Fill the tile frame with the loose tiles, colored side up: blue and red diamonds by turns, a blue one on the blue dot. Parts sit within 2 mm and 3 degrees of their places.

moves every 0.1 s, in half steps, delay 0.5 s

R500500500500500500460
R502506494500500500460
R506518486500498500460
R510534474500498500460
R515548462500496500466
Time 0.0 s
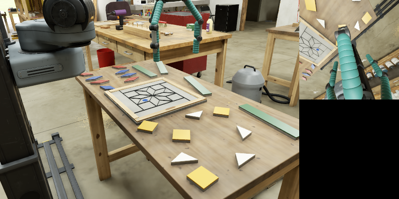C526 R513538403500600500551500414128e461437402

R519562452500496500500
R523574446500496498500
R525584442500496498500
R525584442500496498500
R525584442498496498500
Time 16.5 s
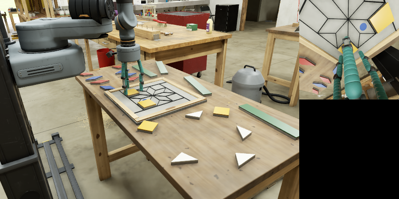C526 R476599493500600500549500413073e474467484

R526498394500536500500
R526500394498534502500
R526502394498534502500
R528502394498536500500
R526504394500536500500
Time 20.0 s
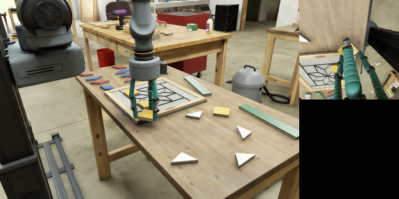C526 R495595430500600500470500405067e487464423

R516498604500472498500
R514500600502472498500
R511500584502476500500
R511498566500482500500
R511498558500486498500
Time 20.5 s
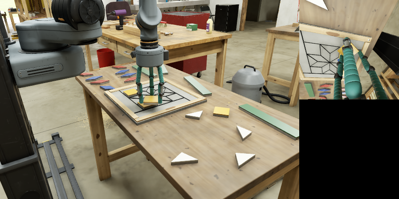C526 R499593456499600500495500400067e493461447

R509500556500486498500e501500560
R505502546500486498500e497502552
R503502540500488498500e491502540
R503500536500490500500e487506534
R507498536500490500500e486504528
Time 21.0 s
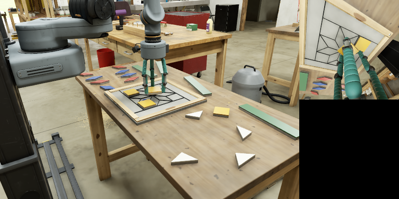C526 R502593478499600500516500401067e496461470

R509500552500486498500
R513502574500480500500
R513504582500474500500
R511508574502474500500
R509510554504480498500
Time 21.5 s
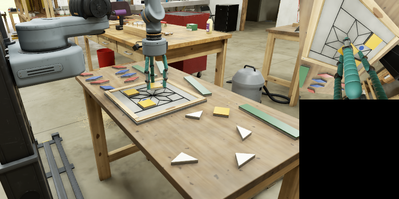C526 R503593491499600500528500404067e495462482

R505508536502486498500
R502508520502492500500
R502510508
R502512500
R500510498
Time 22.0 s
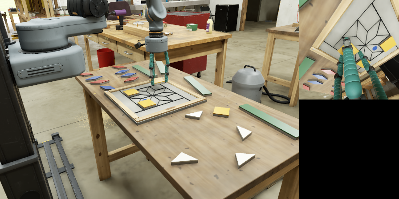C526 R506595509500600499547500412067e491466492

R500504500
hold
hold
R500500500500498500500
R500502500
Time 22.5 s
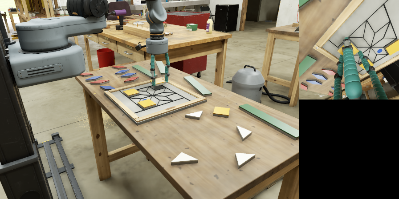C526 R506598513500600500551500414067e491469495

R500506500498498500500
R500508500
R500510502
R500510502
R498510500
R498512498
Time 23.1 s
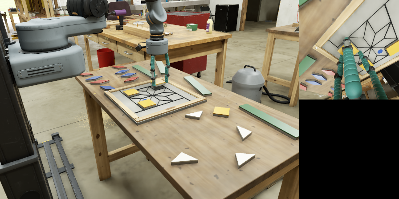C526 R506598513500600500552500414067e492470495

R500510500
R502506500
R500502500500500500510
R500502500500500500506
hold
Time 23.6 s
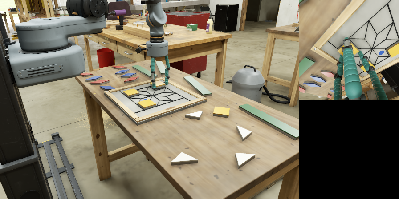C526 R506601513500600499552500415067e492472497

hold
hold
hold
R502486498
R506472494502500500500
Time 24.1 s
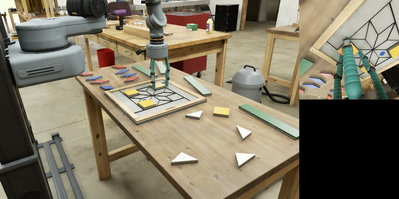C526 R506603513500600499552500415073e493474497

R518468478502504500500
R531474462500508500507
R551480443500510500500
R563488429500510500500
R569494419500510500500
R573496419500510500500
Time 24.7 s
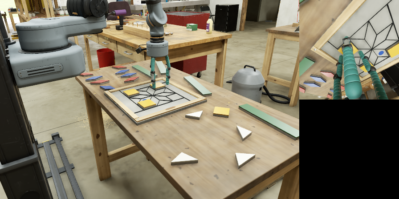C526 R507600513500600500552500415073e492471495

R575498417498512500500
R573500417498512500500
R575500415500512500500
R575500415500510500500
R575500415500510498500
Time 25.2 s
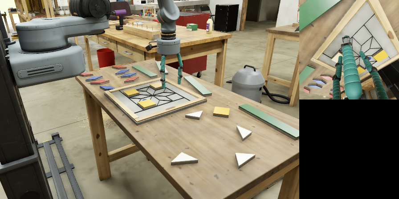C526 R521595497500600501545500411080e501467481

R573502419500510498500
R571502421498512498500
R567506423498512500500
R557512435500510500500
R547518447500510498500
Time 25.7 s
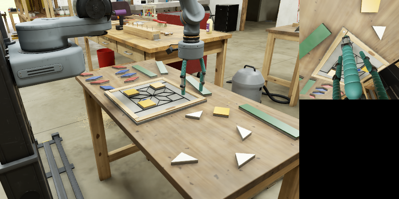C526 R541595474499600500535501406080e514470462

R533520463
R520520478500504498500
R510516490
R504510496
hold
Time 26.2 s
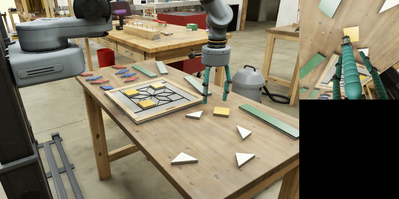C526 R559596454499600500526500403080e522478446

hold
hold
R502510502500506500500
R502518502500512500500
R502522502500510500500
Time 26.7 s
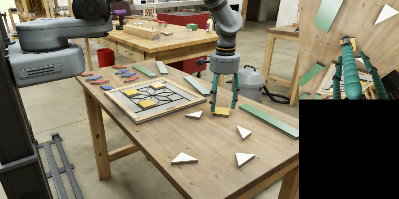C526 R565601448500600500522500403080e526483442

R502520500500504500483
R502512500
R500506500
hold
hold
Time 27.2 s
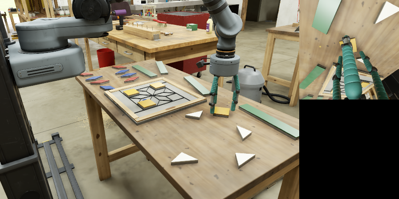C526 R565603449500600500517500401080e526485442

hold
hold
R496480502
R492458504500502500500
R482450516500510500500
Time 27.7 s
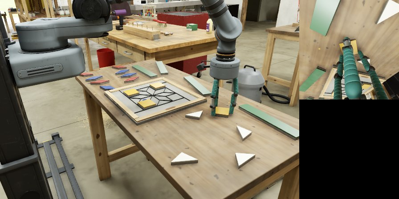C526 R565606449500600500516500401067e527487442

R468454528500518500500
R453466545498524500500
R439478555498528502500
R431488561500530502500
R427494563500530500500
R427498563500528500500
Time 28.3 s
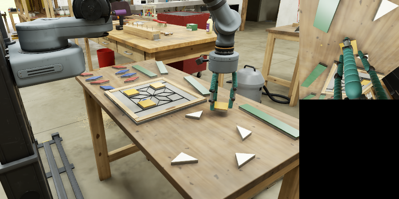C526 R563599450500600501513501401067e524481443

R427500563500528502500
R429502563500530502500
R433504559500530502500
R443506551500528502500
R453508541500526502500
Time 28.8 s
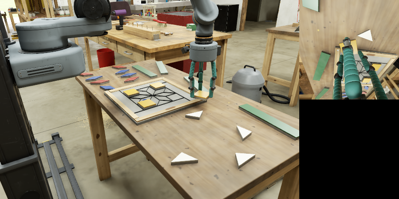C526 R547593464501600500487500401067e515470455

R468510528500520500500
R480510518500512500500
R490510508
R498510502502502500500
R500510498
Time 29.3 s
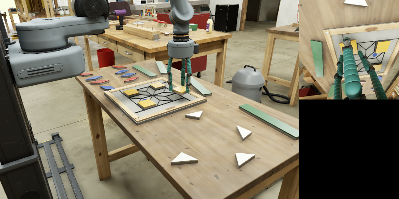C526 R528594480500600500461500408067e507466470

R500508498
hold
hold
hold
R500500500
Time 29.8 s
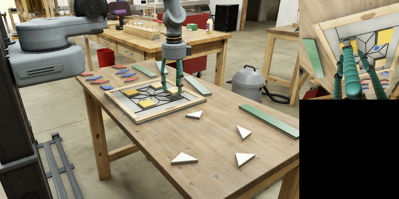C526 R523597485500600500452500412067e505468475

R500504500
R500508500498498500500
R500510500
R500510500
R500510500
R500510500
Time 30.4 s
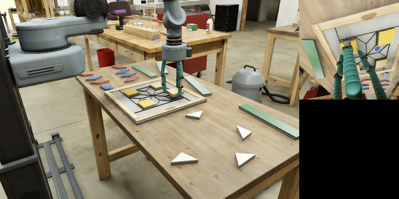C526 R523598484500600500452500413067e506469475

R502510500
R502508500
R500504500
R500502500502500500510
R500502500502500500506
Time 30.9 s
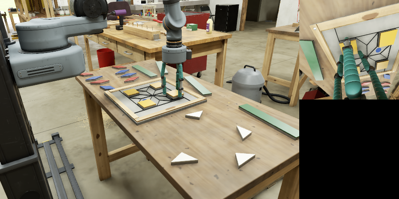C526 R523601484500600499452499412067e507471476

R500500500500500500500
hold
hold
hold
hold
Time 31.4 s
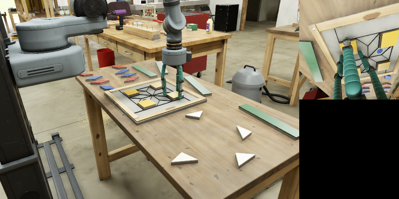C526 R523603484500600500452500412067e508472476

hold
hold
hold
R502486498
R504472494
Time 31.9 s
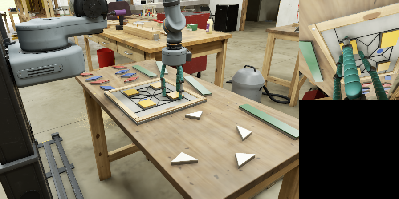C526 R523603484500600500452500412073e508472476

R514466478
R523470462500502500472
R537478443
R547488429500502500500
R555492421500504500500
R557496417
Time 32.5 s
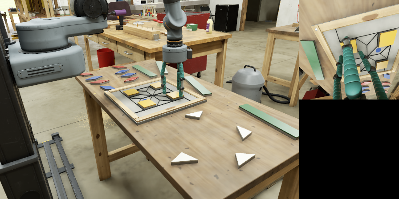C526 R524599483500600500452500412073e507470475

R557498415
R555500417500502500500
R555500417500504500500
R557500415
R557500415498504498500
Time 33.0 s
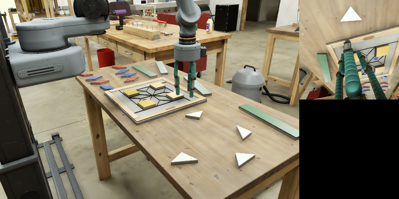C526 R536594466500600500450500413048e511467461

R555500417
R557500417500502500500
R557500417500502500500
R555504417500504498500
R551506423
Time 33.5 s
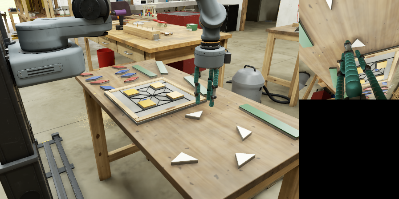C526 R552594443500600500448500414045e519470442

R543512435500502498500
R537516447498502500500
R527520464498502500500
R518522478
R508516490
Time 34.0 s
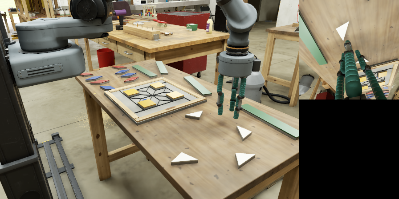C526 R567595421500600500446500416045e524478426

R502508496
hold
R500502500
hold
R500500500
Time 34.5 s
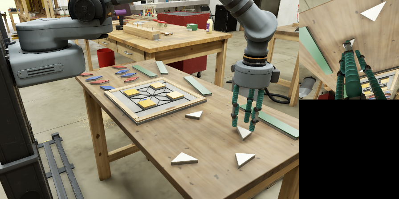C526 R574600411499600500445499417045e528489417

R500502500
R504512502
R508522502
R506524500
R502520500500500498483
R500512500
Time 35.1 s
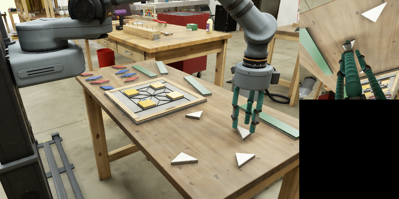C526 R575600410500600500445499417045e528490417

R500506500
hold
hold
hold
hold
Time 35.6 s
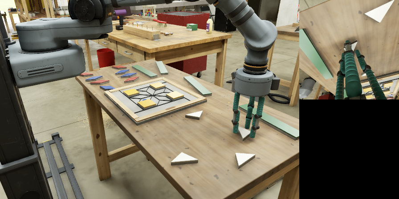C526 R576605411500600500445500417043e529494417

R498478502
R494456506
R478448516502496502500
R460456527500492502500
R445468541500488500500
R429478555500486502500
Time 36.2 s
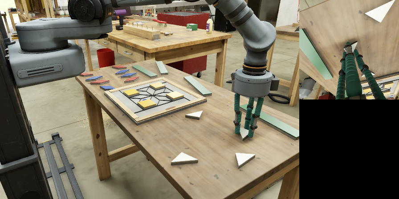C526 R576606411500600500445500417032e529495417

R419488561500486502500
R415494563500484502500
R415498561500486502500
R415500563500486504500
R413500563500486504500
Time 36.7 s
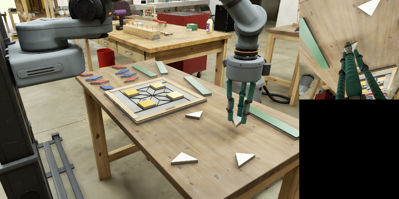C526 R568595416501600500449501414032e525480421

R413500563500486502500
R415500561500484502500
R417500561500484502500
R425500555500488502500
R435500549500490502500
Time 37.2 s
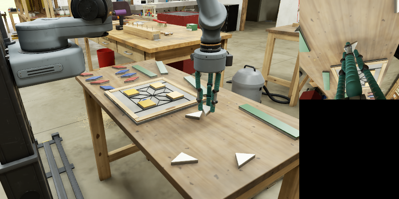C526 R546593432501600500462500408032e517467433

R441502543500490502500
R445502539500490502500
R449500537500490500500
R451500537500492500500
R441500545500490502500
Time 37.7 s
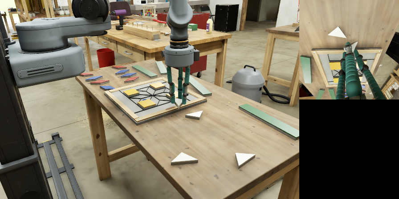C526 R523593449501600500474500403032e510461447

R427500555500488502500e449498559
R419500559500486502500
R411502561500484500500e393502558
R423504555500484500500
R439506543500488502500
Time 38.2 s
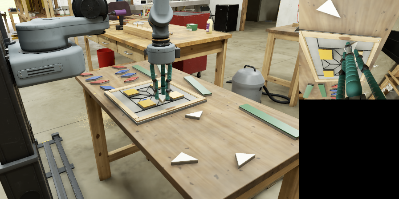C526 R508593459501600500483500401032e506460458

R460510529500490502500
R476512518500494502500
R484512510500496500500
R492512504
R500510500
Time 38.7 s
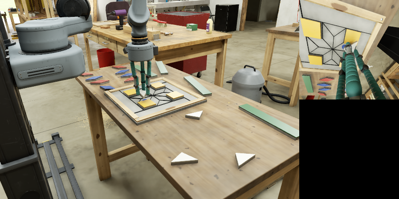C526 R488593474501600500496500400032e487461473

R502508500
hold
R500502500
hold
hold
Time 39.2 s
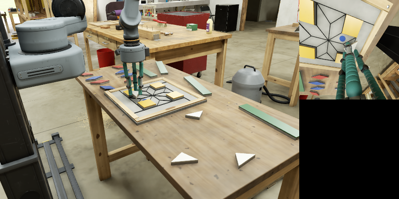C526 R481596479500600500502500400032e484464479

hold
R500502500
R500504500e492502496
R500508500e492506496
R500510500500498500500e496508498
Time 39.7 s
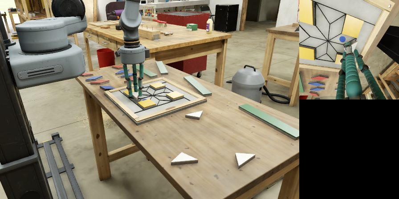C526 R481598479500600500502500400032e485465479

R500510500e500510500
R500510500e500510500
R500510500e498510498
R500512500e494512496
R500508500
R500504500500500500510
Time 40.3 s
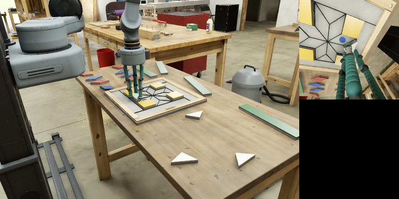C526 R481599479500600500502500400032e484466479

R500500500500500500506
hold
R500500500
hold
hold
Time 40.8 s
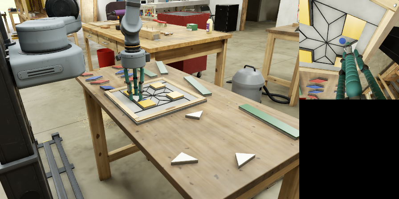C526 R481602479500600500503500400032e484469479

R502486498e480486494
R502472492500502500500e466472487
R506468474500510500500e470470470
R515472456500516500507e487474456
R527480434500522500500
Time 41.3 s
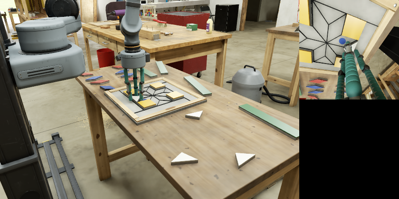C526 R481602479500600500503500400038e484469479

R535486417500524500500
R535492409500526500500
R537496403500526500500
R538498401498526500500
R540500401498526500500
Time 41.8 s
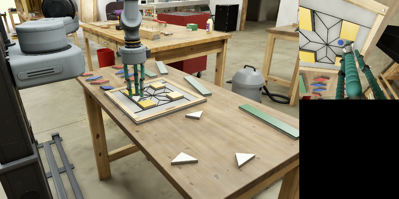C526 R483596473500600500496500400039e478464472

R538498401500528500500
R538498401500526500500
R540498401500526500500
R539500403500526500500
R536500401498526498500
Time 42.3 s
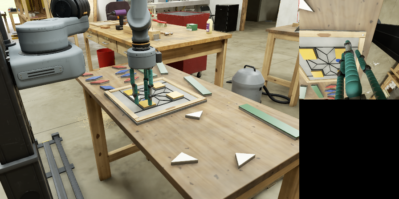C526 R493594449500600500473500404045e486462450

R536500401498526498500
R538500401498526500500
R539500403500526500500
R537502403500526500500
R533506409498526498500e492542470
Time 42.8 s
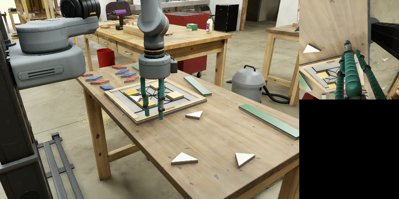C526 R504594423500600501450500414045e491463429

R529512424498524498500e492546476
R521516442498522498500e504536472
R519520458498516500500
R514522470498510500500
R506516486498506498500
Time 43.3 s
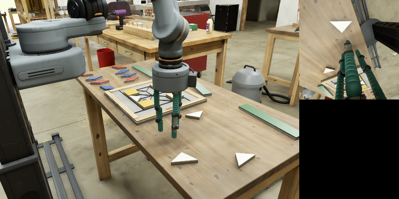C526 R514594396499600501430500429045e495467412

R500508498
hold
hold
hold
R502512500500498500500
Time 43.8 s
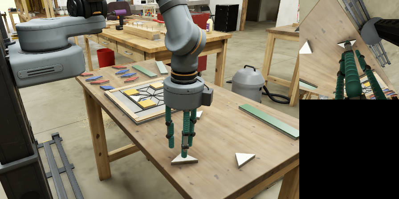C526 R520599381499600500419500442045e496477405

R504524500500496500500
R504526500
R502520500500500500483
R500512500
R500506500
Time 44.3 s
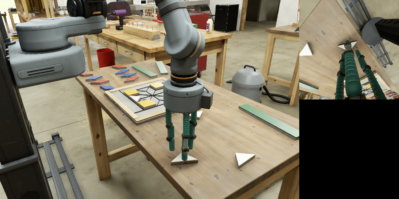C526 R520600381500600500418500443045e496477404

hold
hold
hold
hold
hold
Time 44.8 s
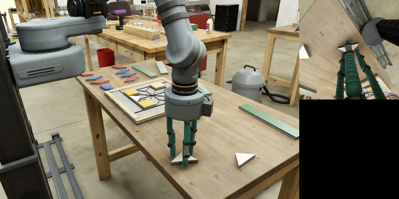C526 R521605381500600500419500442040e498482403

R500478504
R498456508500498500500
R496450524500494500500
R495456546502492502500
R493468568500490502500
R491478584500488500500
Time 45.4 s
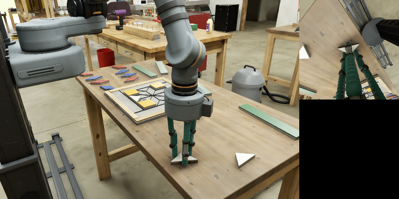C526 R521606381500600500419500442032e498482403

R489488596500488500500
R488494602502486502500
R488498602502486502500
R490500602502488500500
R490500602500488500500
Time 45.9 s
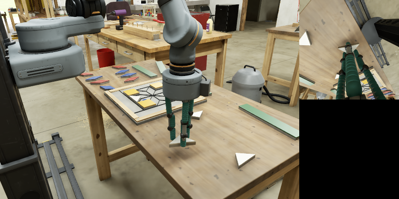C526 R520595390500600500422500437032e495472412

R490500602500486500500
R490500602502486500500
R490500602502486500500
R490500600502488500500
R490500602500488500500
